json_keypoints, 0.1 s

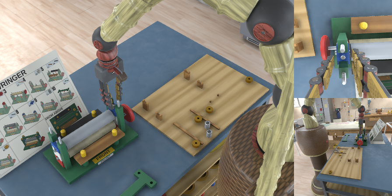R 626 159 1027, 0 0 -100, 6 100 0, 36. Base. Camera -245 782 2110, 52 -47 -71, -70 -71 -4
{"arm": {"points": [626.9, 159.0, 1147.5, 624.8, 131.1, 1027.5, 628.0, 187.0, 1027.5]}, "base": [0.0, 0.0, 0.000]}

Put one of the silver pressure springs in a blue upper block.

{"arm": {"points": [623.5, 157.0, 1195.0, 621.1, 129.1, 1075.0, 624.3, 185.0, 1075.0]}, "base": [0.3, 0.1, 0.000]}
